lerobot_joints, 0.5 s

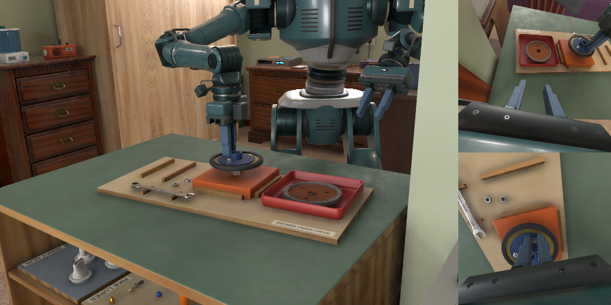R joints 64 47 -70 88 -107 90 153, 502 -271 87, 0 0 -100, -91 41 0, 12. L joints 47 43 -63 128 37 -66 -143, 445 57 158, 55 -45 -70, -64 -77 -1, 36. Torso joints 400. Base. Camera 1516 -157 396, -95 -11 -30, -10 99 -4
{"right_j1.pos": 63.9, "right_j2.pos": 47.1, "right_j3.pos": -70.0, "right_j4.pos": 88.5, "right_j5.pos": -107.3, "right_j6.pos": 89.6, "right_j7.pos": 152.6, "right_grip.pos": 11, "left_j1.pos": 47.5, "left_j2.pos": 43.1, "left_j3.pos": -63.2, "left_j4.pos": 127.8, "left_j5.pos": 36.7, "left_j6.pos": -66.5, "left_j7.pos": -143.1, "left_grip.pos": 33, "t1.pos": 400.2, "forward.pos": 0.0, "left.pos": 0.0, "turn_left.pos": 0.0}

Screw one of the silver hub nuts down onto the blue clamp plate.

{"right_j1.pos": 64.7, "right_j2.pos": 47.3, "right_j3.pos": -69.9, "right_j4.pos": 89.0, "right_j5.pos": -106.7, "right_j6.pos": 90.4, "right_j7.pos": 149.4, "right_grip.pos": 25, "left_j1.pos": 47.5, "left_j2.pos": 43.2, "left_j3.pos": -63.2, "left_j4.pos": 127.8, "left_j5.pos": 36.7, "left_j6.pos": -66.5, "left_j7.pos": -143.1, "left_grip.pos": 33, "t1.pos": 400.3, "forward.pos": 0.0, "left.pos": 0.0, "turn_left.pos": 0.0}
